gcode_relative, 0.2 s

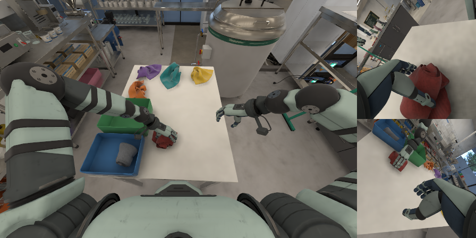R 400 -205 973, 0 1 -100, 53 85 1, 50, tips 12 8 104, 18 71 105, 3 71 105, -11 71 102. L 392 67 823, -1 1 -100, 19 98 1, 81, tips 12 10 103, 18 -89 104, 3 -89 106, -10 -90 102. Base. Head 0 56. Camera 125 -1 1410, 56 0 -83, 0 -100 0

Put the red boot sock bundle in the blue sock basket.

T1 G91 G1 X0.0 Y0.0 Z0.0 A0.0 B0.0 C0.0 S50.2
T2 G91 G1 X0.9 Y0.3 Z-1.9
